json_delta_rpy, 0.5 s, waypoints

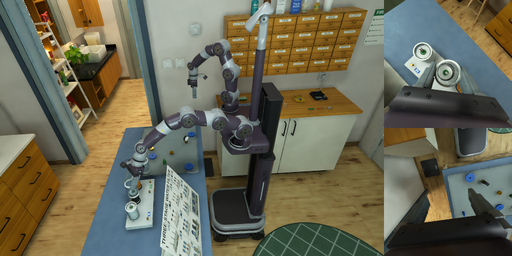R 300 -368 301, 0 0 -100, 0 100 0, 94. L 676 379 183, 41 32 -85, 61 -79 0, 56. Base. Camera 308 1186 1111, 2 -81 -59, -100 2 -6

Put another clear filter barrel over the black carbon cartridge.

{"right": {"position": {"x": -0.1, "y": -0.1, "z": 0.0}}, "left": {"position": {"x": 0.0, "y": -0.4, "z": -49.6}, "rotation": {"roll": 0.0, "pitch": -0.1, "yaw": -0.1}, "grip": 0.54}, "base": {"forward": 0.1, "left": 0.0, "turn_left": 0.0}}
